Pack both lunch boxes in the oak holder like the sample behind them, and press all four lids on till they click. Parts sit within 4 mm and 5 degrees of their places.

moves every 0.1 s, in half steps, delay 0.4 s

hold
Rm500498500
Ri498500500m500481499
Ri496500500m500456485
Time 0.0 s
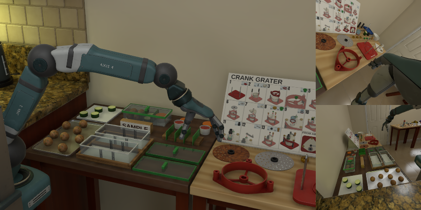C522 R529644537500600500600500497096t515488623i521606624m504606625e412581537

Ri495500500m501445462
Rm502458456
Ri498500500m502482468
hold
Rm500499494
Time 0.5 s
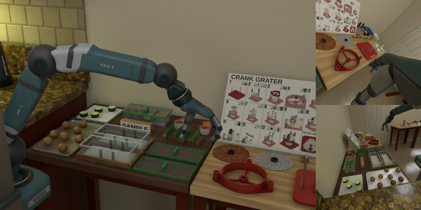C522 R529644537500600500600500497086t515488623i518605624m504573618e412581537

Rt500501500i499499500m500500496
R489500509500498500500t500511501i499489501
R471500525498492501500t500514501m500500498
R450500545496486502500t500515501i500486501
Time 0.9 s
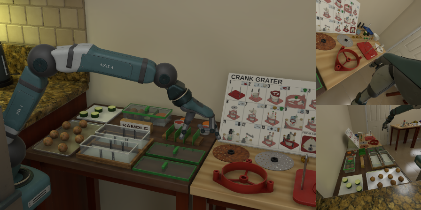C522 R529644537500600500600500497072t515488623i516605624m506544578e412581537

R431500564494480502500t500507501i501493501
R418500574494478502500t501522500i502477500m500500497
R414500580494476502500t500508500i500494500m500500499
R414500580497476503500t501524497i501479498m500500498
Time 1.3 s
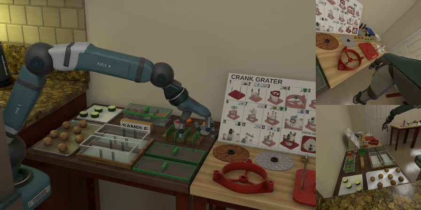C522 R523644542500600498600500502052t515501624i515593625m506544574e407579539

R413502582497476503500t499492499i499509499m500500502
R413502582497476503500i499510500
R413500582497474503500
R413500582497474503500
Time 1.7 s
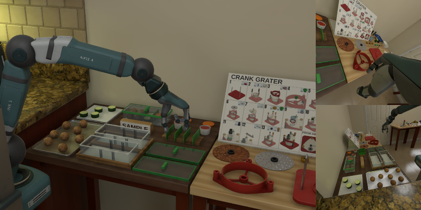C522 R508644555500600494599501517031t516515625i516579626m506544573e396575541

R411500583499474503500
R410502586500476504500
R410502586500476504500
R412500585502474504500
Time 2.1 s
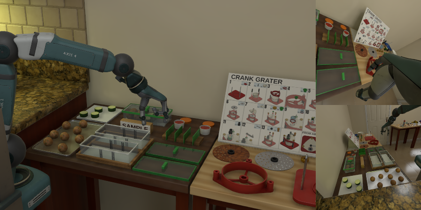C522 R490644571499600492594503534042t515508624i515586626m506544574e382572541

R412500585502474504500
R410500586502474504500
R410502586502474506500
R408502585500474506500
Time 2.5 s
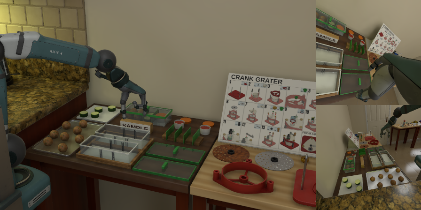C522 R470644589500600491585505553043t515507624i515587626m506544574e370572537

R408500585500472506500
R408500586502472506500
R408500585502474506500
R408502585502474506500
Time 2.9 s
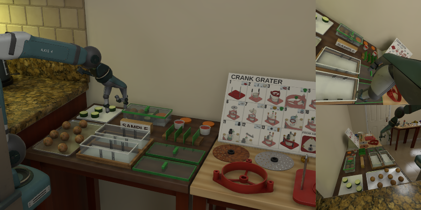C522 R452645605499600491573507568043t515507624i515587626m506544574e366572534

R408502585502474506500
R406500585500474504500
R406500585500474504500
R406500585500474504500
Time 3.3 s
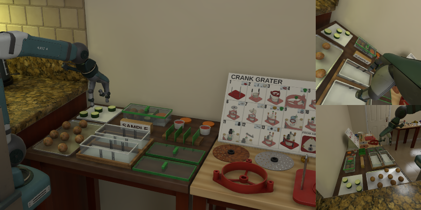C522 R434645621498600491558509581043t515507624i515587626m506544574e368572533

R405500583500474504500
R405502583499474503500
R406506581499474503500
R418512569501478502500
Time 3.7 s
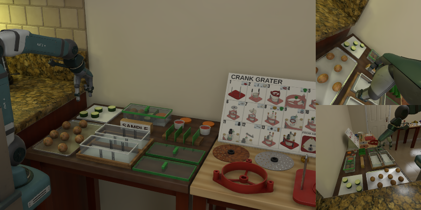C522 R418645636497599490543510589043t515507624i515587626m506544574e371572535

R437518552501484502500
R461516532
hold
hold
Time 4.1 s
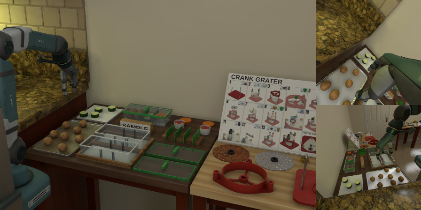C522 R399646653498599488524512596043t515507624i515587626m506544574e375572547

R496500500500498500500
hold
R498500501500500500500
B500500497
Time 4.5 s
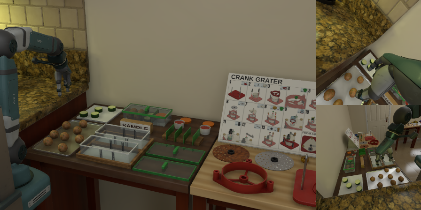C522 R394649657497599488521512597043t515507624i515587626m506544574e375572550

B500500488
B500500474
R504500500 B500500461
B500500450
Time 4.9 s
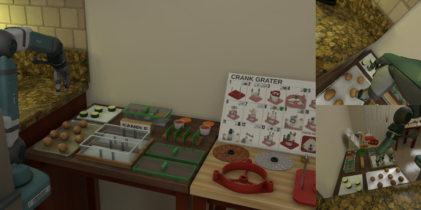C522 R394649657498599488520512597043t515507624i515587626m506544574e375572550

B500500441
B500500433
B500500427
R502500499 B500500423
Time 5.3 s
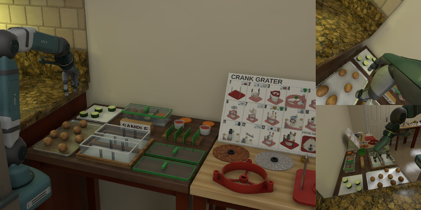C522 R408649654496599488530512594043t515507624i515587626m506544574e378572550

B500500421
B500500422
B500500425
B500500429
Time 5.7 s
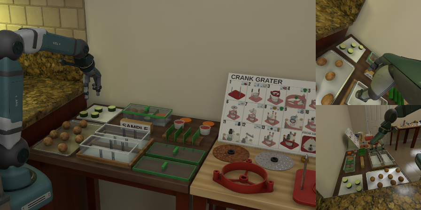C522 R430649644494599489547512587043t515507624i515587626m506544574e382572548

B500500435
B500500444
B500500455
R498498501 B500500467
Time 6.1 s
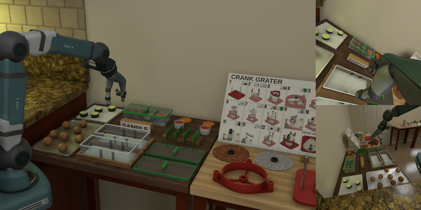C522 R458649625492599491567512573043t515507624i515587626m506544574e387572543

B500500479
B500500491
R500500500
B502500501
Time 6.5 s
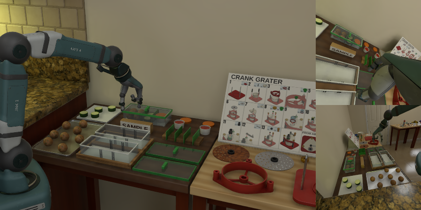C522 R470649612491599492576512564043t515507624i515587626m506544574e389572540

B503500501
B504500500
B505500500
B507500500
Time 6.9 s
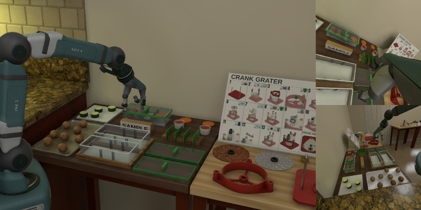C522 R472648610490599492578512562043t515507624i515587626m506544574e390572539

B508500500
B508500500
B508500500
B509500500
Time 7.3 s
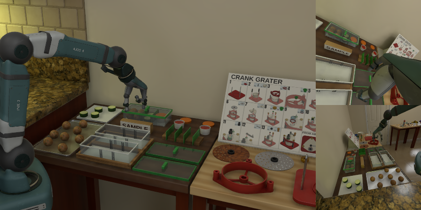C522 R474648611490599492578512562043t515507624i515587626m506544574e392572540

B510500500
B511500500
B511500500
B511500500
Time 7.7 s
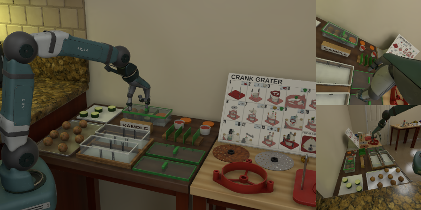C522 R477648612490599492578512562043t515507624i515587626m506544574e394572542

B511500500
B511500500
B511500500
B510500500
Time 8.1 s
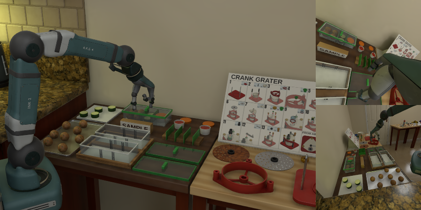C522 R482648614490599492578512562043t515507624i515587626m506544574e399572544

B509500500
B508500500
B508500500
B507500500
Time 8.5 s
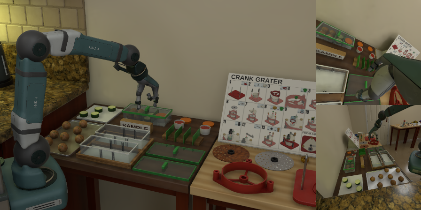C522 R486648617490599492578512562043t515507624i515587626m506544574e403572546

B506500500
B505500500
B504500500
B503500500
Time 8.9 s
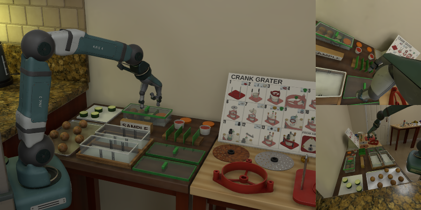C522 R488648618490599492578512562043t515507624i515587626m506544574e405572547

hold
hold
hold
hold
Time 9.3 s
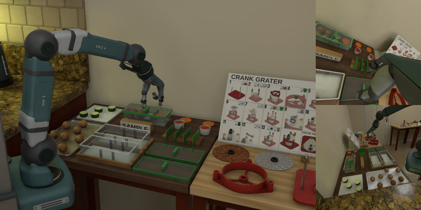C522 R490648619490599492578512562043t515507624i515587626m506544574e408572549

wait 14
R510506518502502499500
R523514538504502500500
R537524562506504500500
R546530578509504501500
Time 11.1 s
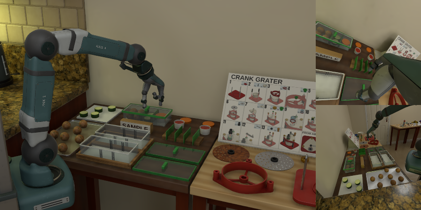C522 R490648619490599492578512562043t515507624i515587626m506544574e408572549

R550532587511506500500
R551532591511506500500
R551532591511506500500
R551534591511506500500
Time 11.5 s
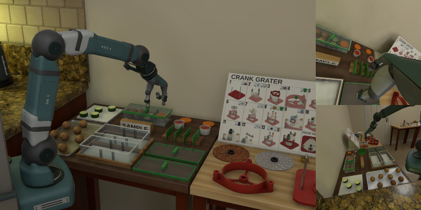C522 R495651626490599495579511561043t515507624i515587626m506544574e413574554

R551534591511506500500
R551534591510506498500
R551534591512506497500
R551534591513506499500
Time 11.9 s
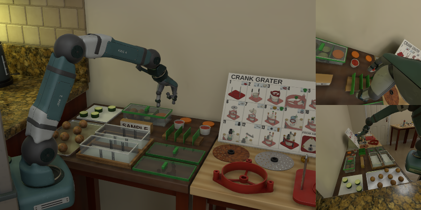C522 R507659647489599503581507558043t515507624i515587626m506544574e430583570

R553538589511506500500
R549546586510504498500
R541564572508504499500
R532576556508504499500
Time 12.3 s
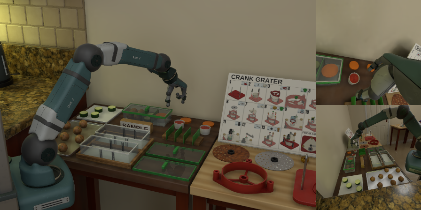C522 R518666667490599510584503555043t515507624i515587626m506544574e441596583

R521572535
R509558516
R502532504
hold
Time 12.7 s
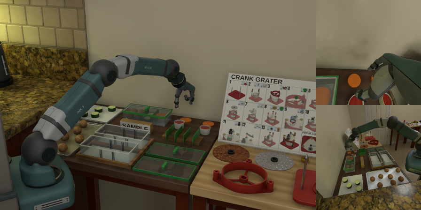C522 R527677683489598516585501552043t515507624i515587626m506544574e450614595

hold
hold
hold
R501512502
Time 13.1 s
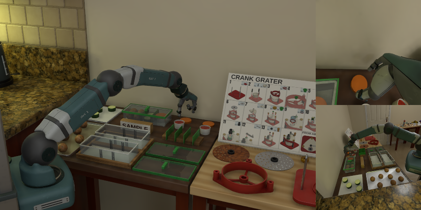C522 R529687686490598518586499552043t515507624i515587626m506544574e452619597

R500526504
R500532504
R499530503
R500528500
R500526500
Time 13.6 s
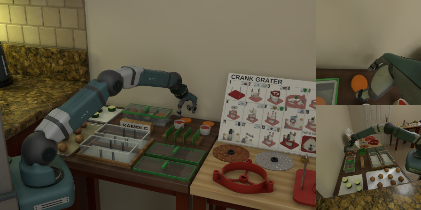C522 R529689687490598518586499552043t515507624i515587626m506544574e452620597

hold
R499508498
hold
Rt500499501
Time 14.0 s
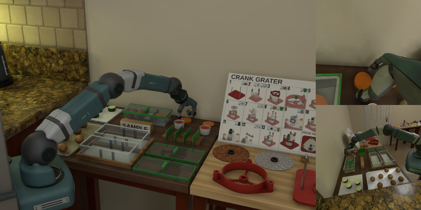C522 R529695687490598518586499552043t515507624i515587626m506544574e453622598

Rt500507501i500497500
R500504500
R500502500t500504500i500497500
Ri500497500
R502502499t500503500i500496500
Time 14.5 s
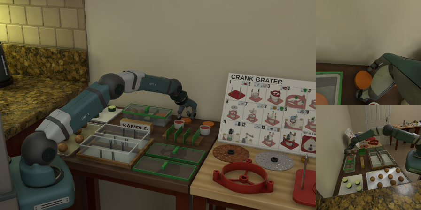C522 R529695687490598518586499552042t515508625i515586626m506544574e453623598

hold
Rt500503500i500496500
Rt500503500i500495500
Rt500503500i500495500
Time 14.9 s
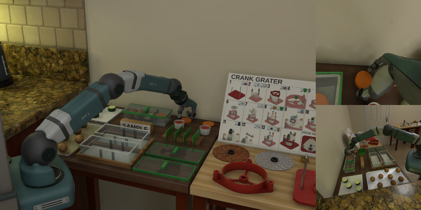C522 R529695687490598518586499552038t515510625i515583626m506544574e453623598

Rt500499500i500499500
Rt500503499i501497499m500500499
Rm500500497
R500498500t500504500i500496500
R500482500i500497500m500500497
R499462498t500504500m500500498
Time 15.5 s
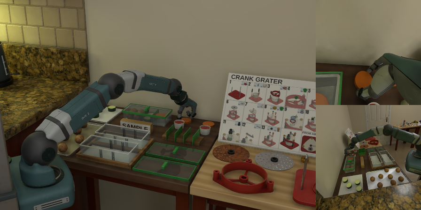C522 R529695687490598518586499552035t515511625i515578626m506544574e453622598

R495436483m500500498
R487426464500502500500
R477446434
R468478414499504498500
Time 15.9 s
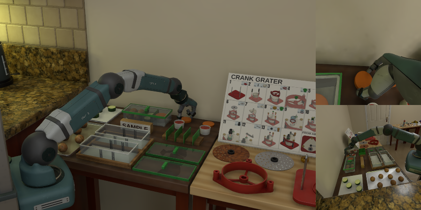C522 R529693687490598518586499552034t515511624i515577626m506544571e452622598

R469504422
R479516446497502499500
R491516473
R498506490498500501500
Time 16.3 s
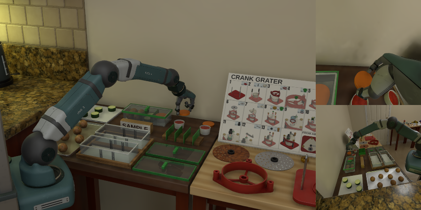C522 R526681677491598518587498550034t515512624i515577625m506544570e448609591

hold
hold
R497508508
R495516515
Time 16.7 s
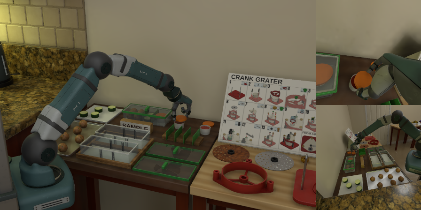C522 R522684667492598518587498549034t515512624i515577625m506544570e444599584

R495520515501500502500
R497520508
R499518503
R501514502
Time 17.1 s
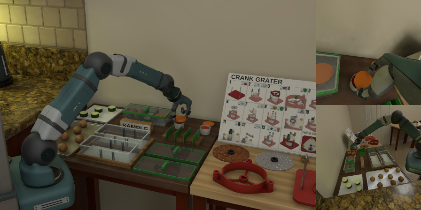C522 R521685669492598518587498549034t515512624i515577625m506544570e444600586

R500508500
hold
hold
hold
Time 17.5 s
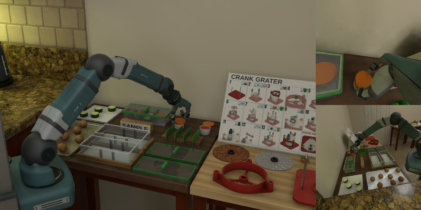C522 R521689670491598518587499549034t515511624i515577625m506544570e445602587

Rt500502500i500498500
Rt499500500i500500501
Rt500498500i500502500
Rt500495500i500504500
Rt500493500i500508499m500500501
Rt500496500m500500503
Rt500499500m500500504
Rt500502500i500501500
R503490501m500500502
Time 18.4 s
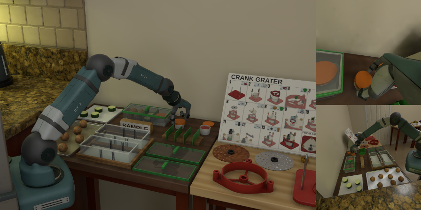C522 R521689670491598518587499549039t515509624i515581626m506544570e445602587

R506474504501500497500t500501500
R520468511503500497500
R540476522506502493500
R542498523506502493500
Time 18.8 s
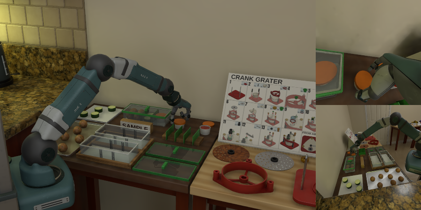C522 R521689670491598518587499549043t515507624i515586625m506544573e445602587

R525520513
R509528505503500497500
R503530501
R500532500
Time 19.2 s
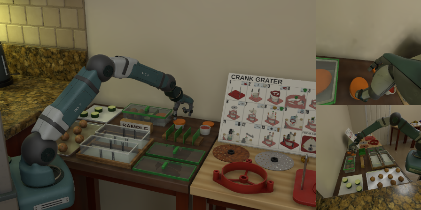C522 R527684673494598521587495549043t515507624i515586625m506544574e447605588

R500532500
Rt499502501
Rt500502501
hold
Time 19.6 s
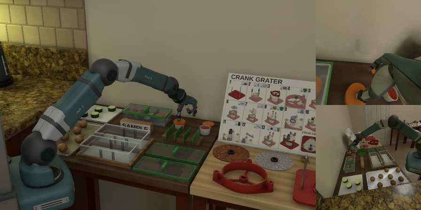C522 R529686674496597523587492548044t515506624i515586625m506544574e448606589

hold
R502514499
R501500497499498498500
R494492496486490502500
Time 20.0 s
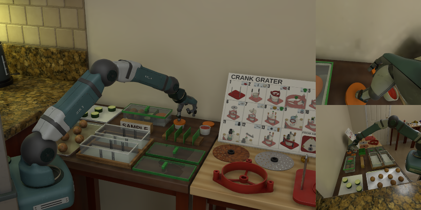C522 R529687674495598522587494549043t515507624i515586625m506544574e449607589

R484490494471478508500t501501500
R475496493461470514500t500499500
R475506491458468518500
R477516492464472517500
R482522494475478513500
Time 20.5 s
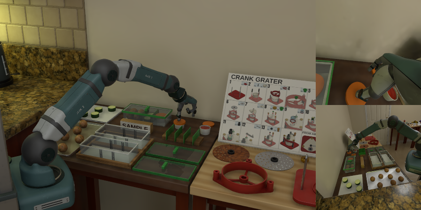C522 R527686674492599513585500553042t515508625i515586625m506544574e449608590

R487526495486488508500
R491526495
R497518497
hold
